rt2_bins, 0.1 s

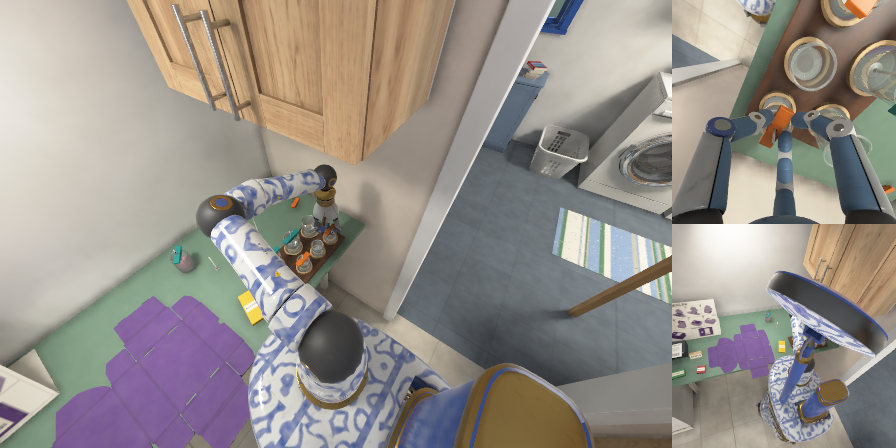R 357 -366 861, 0 0 -100, 100 1 0, 21, tips 0 -22 147, 14 10 146, -14 9 146. Base. Head -54 50. Camera -15 89 1592, 38 -52 -77, -81 -59 0

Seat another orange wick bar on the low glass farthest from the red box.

0 128 128 128 128 128 128 210 128 127 128 129 128 128 127 129 128 128 128 128 128 128
